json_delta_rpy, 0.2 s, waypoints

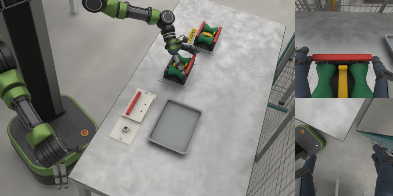R 596 -222 94, 4 1 -100, 84 -54 3, 126, tips 0 -75 146, 12 74 147, -12 74 147. L 519 536 88, 73 32 -60, 36 -93 -5, 126, tips 0 75 145, 12 -84 142, -12 -79 144. Base. Camera 1127 -413 1173, -41 47 -78, 67 74 9

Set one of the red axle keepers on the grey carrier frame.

{"right": {"position": {"x": 0.1, "y": 0.0, "z": 0.1}}, "left": {"position": {"x": 0.2, "y": -0.1, "z": -7.3}, "grip": 0.99, "thumb": {"thumb_x": 0.0, "thumb_y": -8.1, "thumb_z": 2.8}, "index": {"index_x": 0.0, "index_y": -0.1, "index_z": -0.1}, "middle": {"middle_x": 0.0, "middle_y": 13.2, "middle_z": 5.0}}, "base": {"forward": 0.2, "left": -0.2, "turn_left": 0.0}}
